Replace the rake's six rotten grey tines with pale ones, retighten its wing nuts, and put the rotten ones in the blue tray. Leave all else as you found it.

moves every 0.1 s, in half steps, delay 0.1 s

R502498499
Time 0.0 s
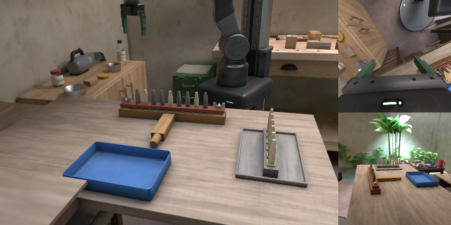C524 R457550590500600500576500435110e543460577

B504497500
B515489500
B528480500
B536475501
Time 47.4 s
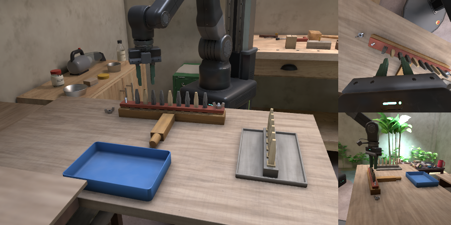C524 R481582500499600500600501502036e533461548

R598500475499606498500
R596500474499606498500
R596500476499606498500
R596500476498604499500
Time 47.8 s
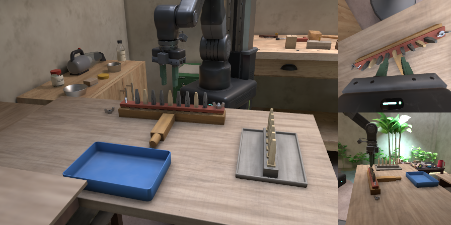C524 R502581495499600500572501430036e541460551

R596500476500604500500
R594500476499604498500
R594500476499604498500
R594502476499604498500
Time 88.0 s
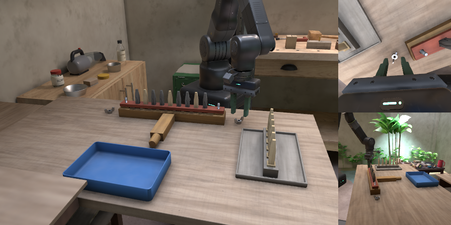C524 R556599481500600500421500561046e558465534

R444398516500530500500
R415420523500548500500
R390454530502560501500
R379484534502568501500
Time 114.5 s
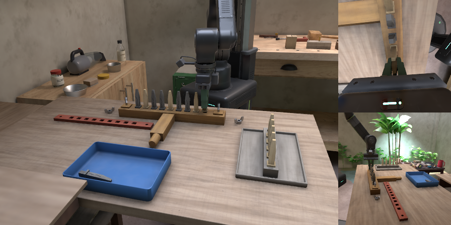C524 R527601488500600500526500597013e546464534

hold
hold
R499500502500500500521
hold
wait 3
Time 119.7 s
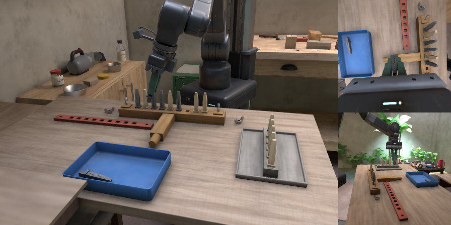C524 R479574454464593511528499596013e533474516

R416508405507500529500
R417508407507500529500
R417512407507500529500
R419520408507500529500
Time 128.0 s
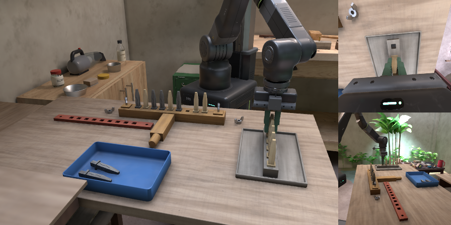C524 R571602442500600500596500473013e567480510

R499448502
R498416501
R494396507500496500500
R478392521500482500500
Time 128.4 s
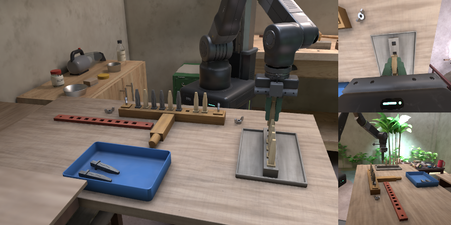C524 R571586442500600500596500474013e564474518

R457404538500468500500
R433436557500450500500
R416466573502438501500
R408486579502432501500
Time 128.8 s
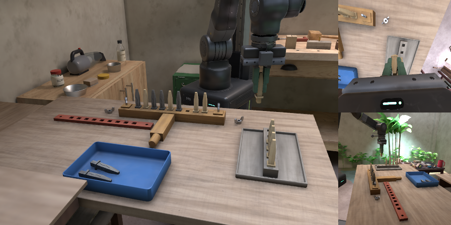C524 R558571453500600500600500508013e556465533

R408496579501430502500
R406500578499428502500
R406500580499428502500
R406500580500430500500
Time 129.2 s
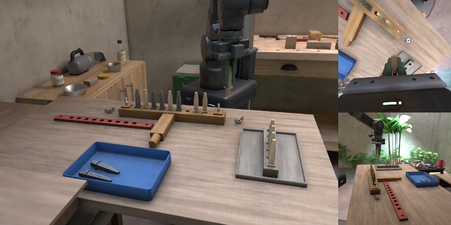C524 R538571470500600500582500557013e549460546

R406500578501430502500
R406502578501428502500
R411508576501432502500
R429518562499446502500
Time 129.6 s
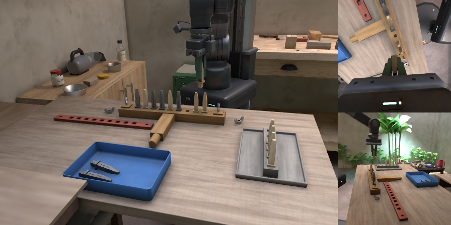C524 R518572487500600500542500591013e545458556

R452526541499464502500
R476520520502480501500
hold
hold
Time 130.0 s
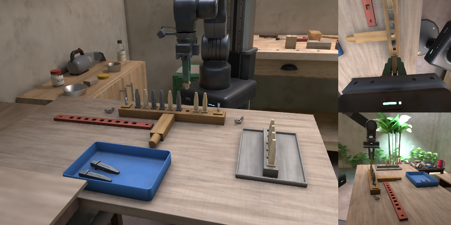C524 R512575492500600500526500597013e544458556

R500498500
hold
hold
hold
R500500500
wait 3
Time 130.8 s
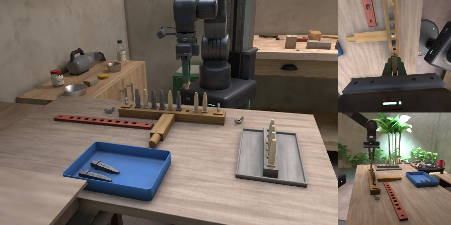C524 R512575492500600500526500597013e544459556

R499534502
R500568500
R498588499
R498584499
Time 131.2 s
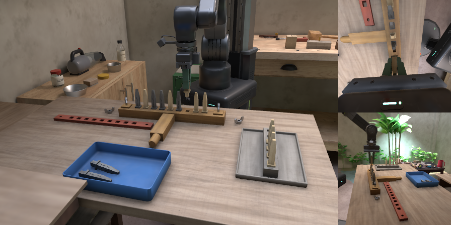C524 R512587492500600501526499597013e541461547

R499566502
R501544502
R501532502
R499528502
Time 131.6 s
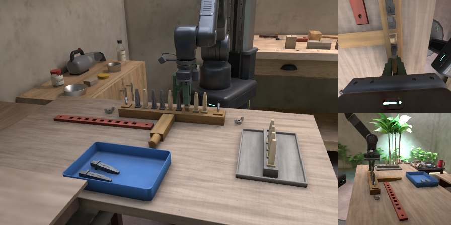C524 R512599492500600500526500597013e539464536

R499518502
hold
hold
hold
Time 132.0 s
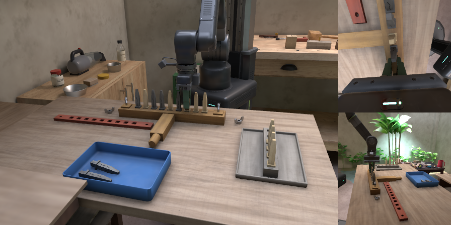C524 R512601492500600500526500597013e538465534

hold
R500500500500500500521
hold
hold
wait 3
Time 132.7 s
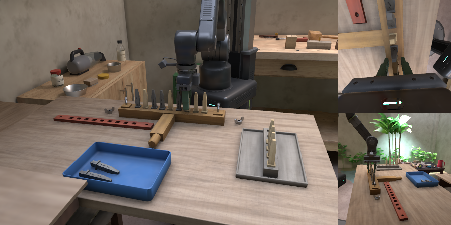C524 R512601492500600500526500597034e538465534

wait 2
R499474502
R497448503
R490430506
R479426509
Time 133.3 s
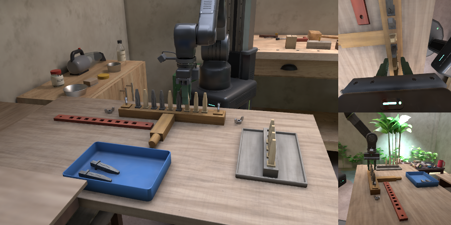C524 R511592492500600500526500597034e540462543

R466446510
R462474510
R475492508
R491498504
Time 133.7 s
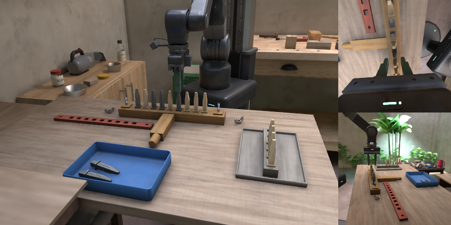C524 R504584494500600500526500597034e540460549

hold
hold
R502522501
R502548501
R500562500
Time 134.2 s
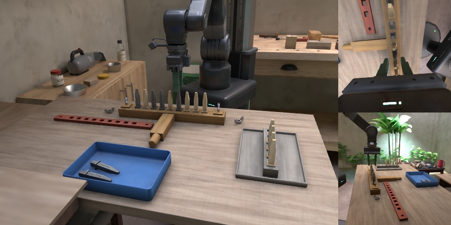C524 R504588494500600500526500597034e538461544

R499562502
R499550502
R501534502
R499516502498502501500
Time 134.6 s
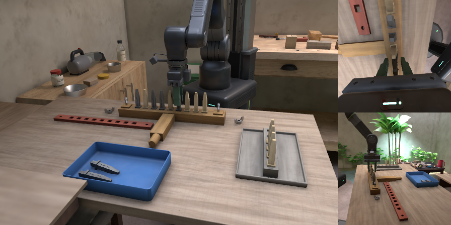C524 R504600494500600501526499597034e535465535

hold
hold
hold
R502498501500500500466
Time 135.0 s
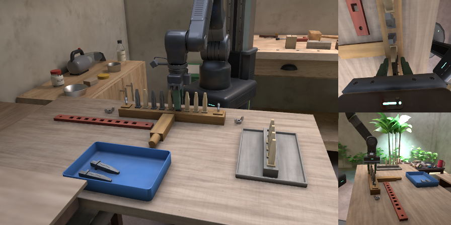C524 R504601494500600500527500596034e535465535

hold
hold
R499500502
hold
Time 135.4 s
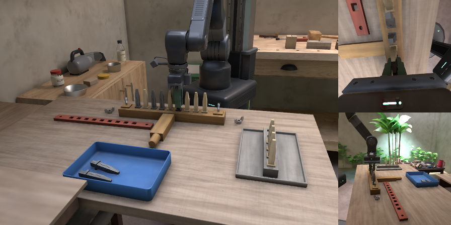C524 R504601494500600500527500596013e535465535

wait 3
R499476502
R499448502
R500414500
R495396495501500502500
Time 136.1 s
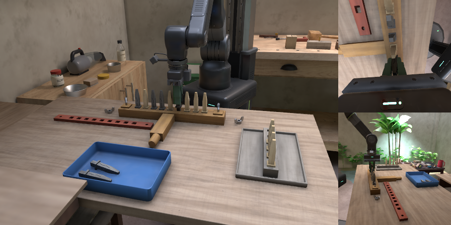C524 R504594494500600500527500596013e538462544

R478398473504500509500
R456414447506500516500
R436450423508500523500
R423484409509500529500
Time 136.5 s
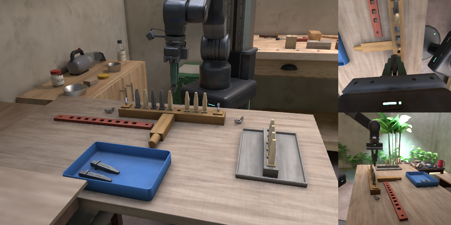C524 R498573486491600502527500596013e539461547

R419504400508502533500
R419508400508502533500
R421510402508500533500
R419510401508500533500
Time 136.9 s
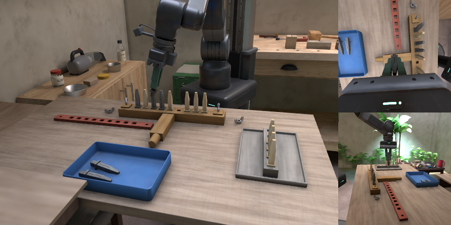C524 R481574465469595509528499596013e534469525

R419510401508500533500
R421510402508500533500
R422512404508500533500
R424518407508500531500
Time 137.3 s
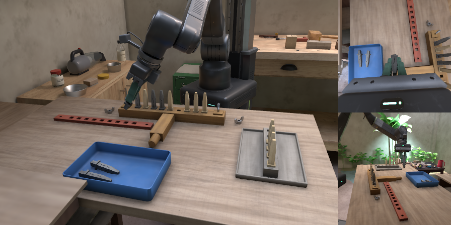C524 R464576444448584516528500596013e528484505

R429542417507500529500
R440564430506500524500
R463572455504498518500
R482566481502498509500
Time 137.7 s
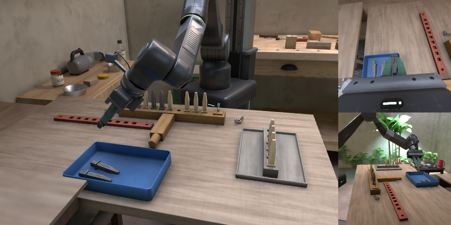C524 R450585427434572521529499596013e522503488

R495540497
hold
hold
R499500502
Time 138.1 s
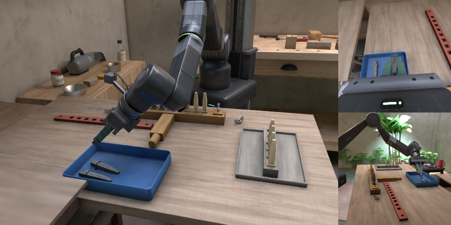C524 R449592426432571520528500596013e521506486

R499506502
R499530502
R499556502
R499560502
